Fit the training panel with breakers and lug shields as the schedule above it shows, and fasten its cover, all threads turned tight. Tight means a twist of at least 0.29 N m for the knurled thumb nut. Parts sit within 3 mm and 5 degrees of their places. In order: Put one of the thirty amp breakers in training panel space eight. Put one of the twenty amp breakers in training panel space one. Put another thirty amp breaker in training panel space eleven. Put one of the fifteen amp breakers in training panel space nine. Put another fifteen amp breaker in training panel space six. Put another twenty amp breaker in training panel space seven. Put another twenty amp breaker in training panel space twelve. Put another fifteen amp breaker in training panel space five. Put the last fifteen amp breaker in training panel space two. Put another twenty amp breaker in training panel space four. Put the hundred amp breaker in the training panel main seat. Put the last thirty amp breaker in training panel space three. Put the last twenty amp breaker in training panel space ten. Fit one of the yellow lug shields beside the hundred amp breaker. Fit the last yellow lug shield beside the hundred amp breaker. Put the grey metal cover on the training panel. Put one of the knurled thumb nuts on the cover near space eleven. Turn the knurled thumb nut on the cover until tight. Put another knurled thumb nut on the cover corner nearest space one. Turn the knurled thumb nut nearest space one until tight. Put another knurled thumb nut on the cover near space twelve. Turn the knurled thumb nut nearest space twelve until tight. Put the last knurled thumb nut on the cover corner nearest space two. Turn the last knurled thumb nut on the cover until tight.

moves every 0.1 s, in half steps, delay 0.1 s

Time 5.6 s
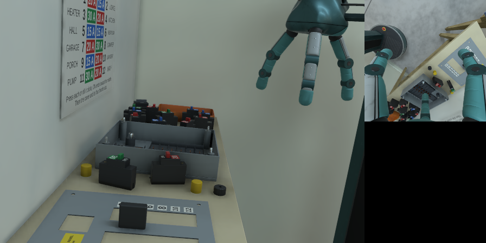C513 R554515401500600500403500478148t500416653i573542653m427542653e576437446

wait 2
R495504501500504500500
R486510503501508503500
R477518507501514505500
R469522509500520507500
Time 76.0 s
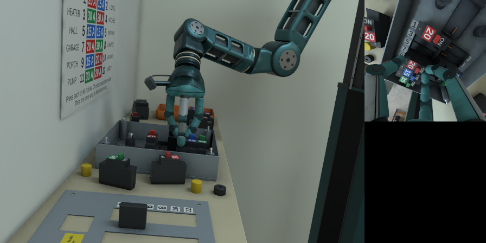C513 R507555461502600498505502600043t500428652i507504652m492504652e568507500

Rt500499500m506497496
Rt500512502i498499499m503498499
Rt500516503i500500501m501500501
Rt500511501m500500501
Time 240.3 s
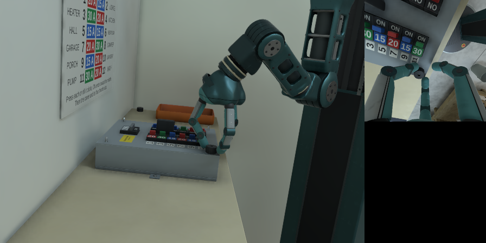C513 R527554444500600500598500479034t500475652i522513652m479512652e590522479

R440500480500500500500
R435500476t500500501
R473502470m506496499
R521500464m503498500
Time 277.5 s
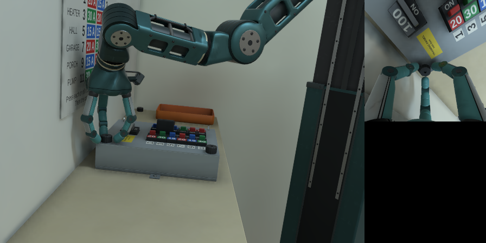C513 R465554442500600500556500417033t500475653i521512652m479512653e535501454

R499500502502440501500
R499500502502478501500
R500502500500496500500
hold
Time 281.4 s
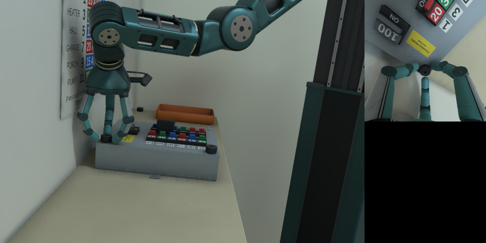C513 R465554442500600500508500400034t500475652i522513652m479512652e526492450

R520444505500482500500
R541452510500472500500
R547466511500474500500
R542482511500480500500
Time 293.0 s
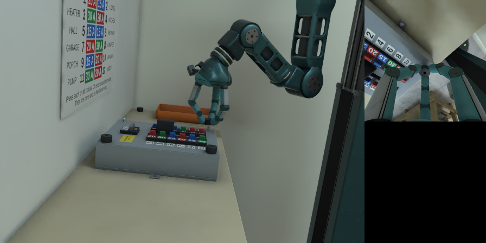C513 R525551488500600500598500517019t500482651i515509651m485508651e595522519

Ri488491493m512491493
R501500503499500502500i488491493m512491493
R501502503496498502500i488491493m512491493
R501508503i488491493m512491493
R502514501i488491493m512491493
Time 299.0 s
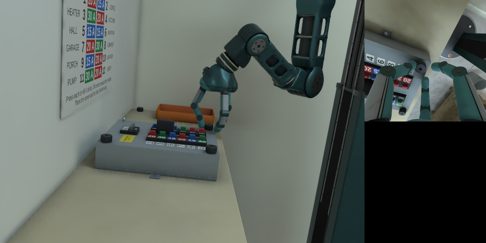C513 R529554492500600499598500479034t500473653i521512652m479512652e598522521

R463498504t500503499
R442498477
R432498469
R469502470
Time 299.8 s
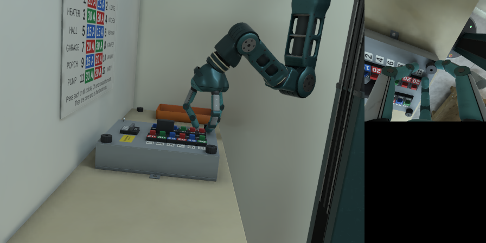C513 R526554484500600499598500479035t500476652i525514653m479512652e590522517

R522502529
R509502559i499499499
R508502572t500502500i501500500
R491502546t500507499
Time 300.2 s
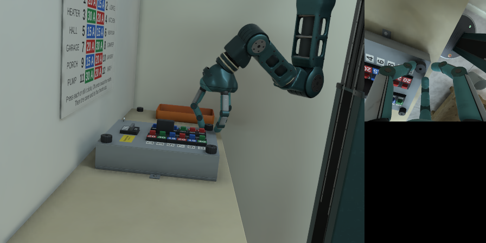C513 R529554492500600499598500479034t500472653i521512652m479512652e598522521

R463498504
R442498477t500501500
R431498468t500499500
R467502469
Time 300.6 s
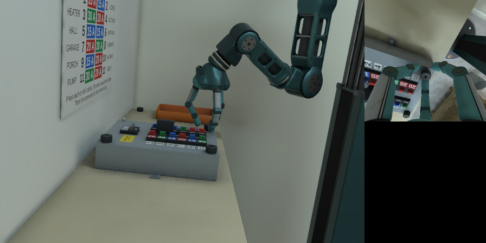C513 R520554490500600500598500479034t500476653i521512652m477514653e590522516

R519502467
R550498462
R562500455
R543500486i492495498
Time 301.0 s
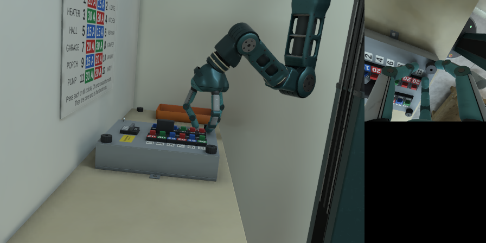C513 R526554483500600499598500479036t500475653i525514653m479512652e590522517

R522502529
R509502559i499499500
R508502572
R491502546t500507498
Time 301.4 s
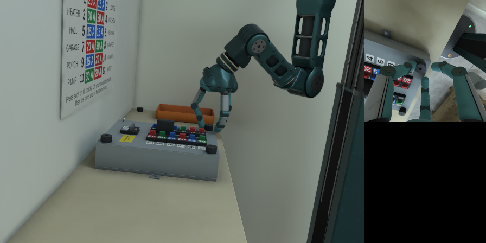C513 R529554492500600499598500479035t500472653i521512653m479512652e598522521

R463498504t500504499
R442498477t500501500
R431498468
R467502469
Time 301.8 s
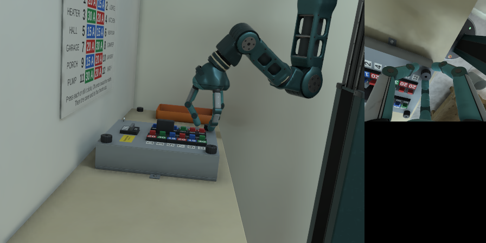C513 R520554490500600500598500479034t500476653i521512653m477513653e590522516

R518502466
R551498461
R563500456i497498499
R544500484i492495497
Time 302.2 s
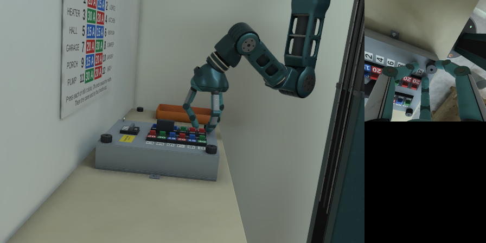C513 R526554484500600499598500479035t500476653i525514654m479512652e590522517

R522502529
R509502559i499499500
R508502572
R491502546t500506498
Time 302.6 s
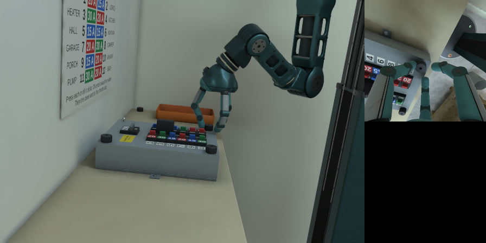C513 R529554492500600499598500479035t500472654i521512652m479512652e598522521

R463498504
R442498477
R432498469
R469502470m506496498
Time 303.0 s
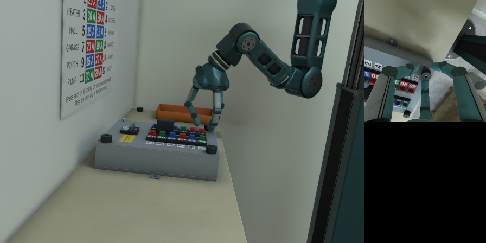C513 R520554490500600500598500479034t500476652i521512653m477513653e589522516

R519502467
R550498462m501500500
R562500451
R541500455i492496497
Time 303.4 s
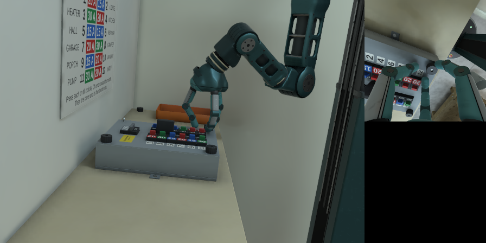C513 R526554484500600499598500479035t500476652i525514654m479512652e590522517

hold
Ri499499499
hold
Ri501500501
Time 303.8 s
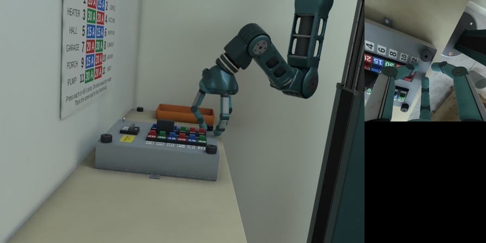C513 R527554480500600500598500479032t500476652i521512652m479512652e590522517

hold
R505498496
R504500498
R502500501
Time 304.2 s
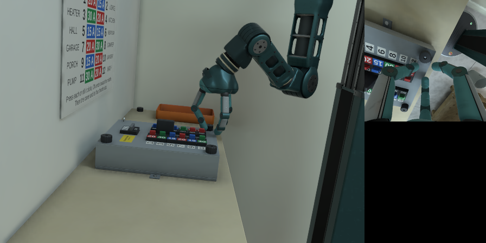C513 R528554480500600500598500479033t500476652i522513653m479512652e591522517

hold
hold
hold
R506500525
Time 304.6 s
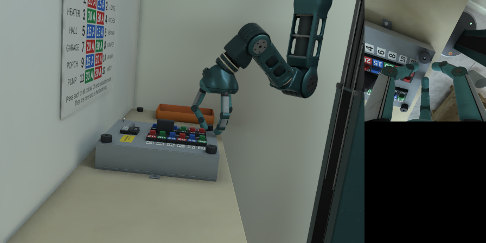C513 R528554481500600499598500479033t500476652i522513653m479512652e591522517

R512500551
R513500564
R513502568
R500504535
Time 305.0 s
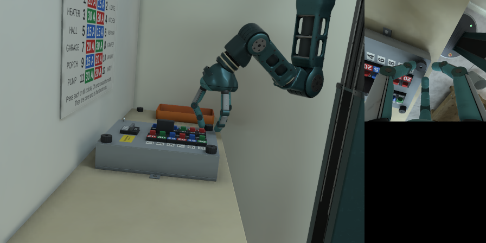C513 R529554491500600499598500479036t500471653i522512653m479512652e598522522

R475500483500494500500t500505499
R472500469502458501500t500501500
R485502482502426501500
R496500495500442500500
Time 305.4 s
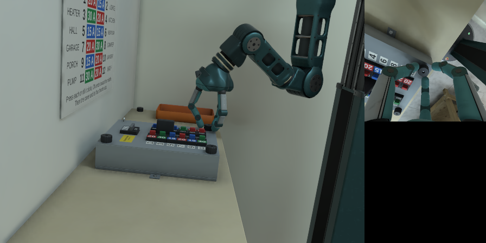C513 R525554488500600500600500508033t500476652i522512653m479512652e596522519

R501498503499478502500
hold
hold
hold
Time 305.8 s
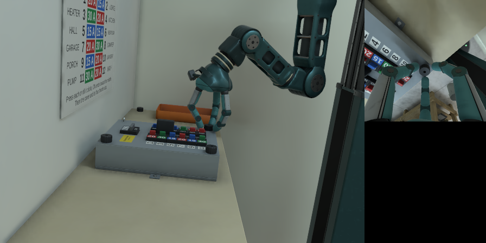C513 R526554489499600500598501518033t500476652i522512653m479512652e597522520

hold
R499502497
R498502499
hold
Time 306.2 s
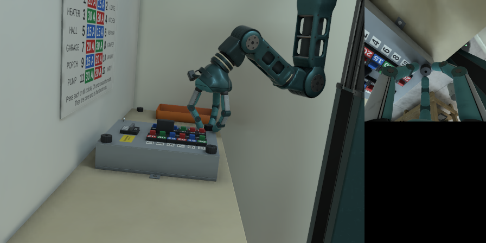C513 R525554488500600500598500518033t500476652i522512653m479512652e597522520

R498500499
hold
hold
Rt500502500i498499500m501499500
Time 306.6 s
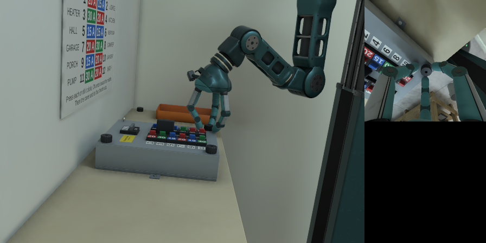C513 R525554488500600500598500518033t500476652i522512653m479512652e597522520

Rt500505500i495497500m504498500
Rt500505500
Rt500505500i495497500m504498500
Rt500505500i499500499m504498500
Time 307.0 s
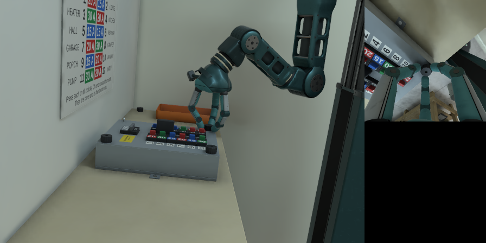C513 R525554488500600500598501518024t500481653i518511653m482510652e597522520

Rt500505500i500500499m504498500
Rt500500499m504498500
Rt500499499m504498500
Rt500508497i491495496m507496496
Rt500523488i473485483m525486482
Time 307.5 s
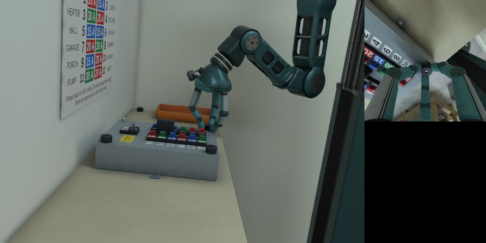C513 R525554488500600500598501518021t500482652i519511653m486508653e597522520

Rt500533479i462478469m536479467
Rt500533477i461477466m537479465
R500498500501504498500t500534476i459476463m538478463
R501498503501538498500t500535475i457475460m539478461
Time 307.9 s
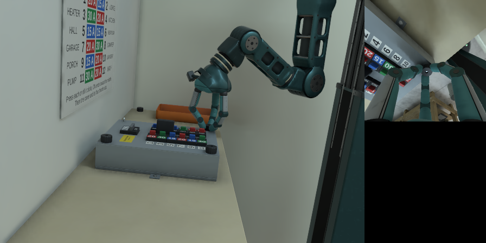C513 R525555488500600500598500517016t500486651i518510652m488507651e596522519

R501498503500580500500
R502498501500602500500m539478461
R502498501500602500500t500535474
R504498500500570500500
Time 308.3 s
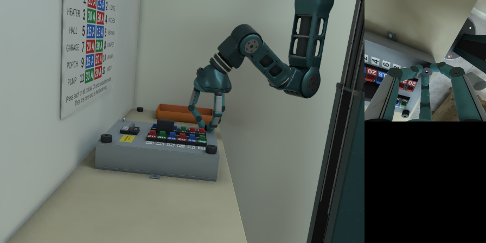C513 R524555488500600500593500462016t500486651i518510652m488507651e589522516

R504498500500530500500
hold
hold
R505498499t500521488i472484482m525486482
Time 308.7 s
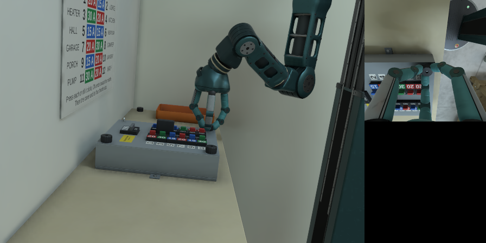C513 R524555488500600500583500445016t500486651i518510652m488507651e588522515

Rt500502499i497498499m503498499
Rt500499500i501500500m499500500
Rt500499500m499501500
Rt500499499i501500499m499501499
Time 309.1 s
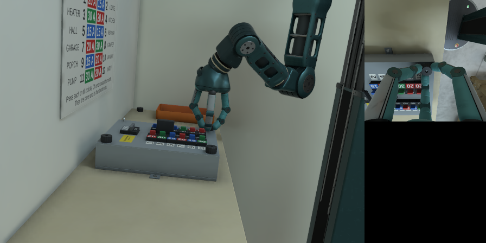C513 R524554488499600500583500444021t500483652i520512653m487508652e588522515

Rt500499499i501501500m498501500
Rt500495499i504502499m494504500
Rt500494500i504502500m493504501
Rt500493500i502501500
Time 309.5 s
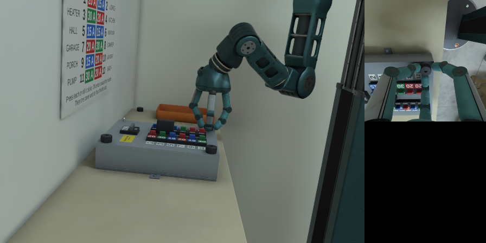C513 R525554488500600500582500443030t500478652i523513652m482510651e588522515

Rt500497501i499499501
hold
Ri498499500
Rt500501500
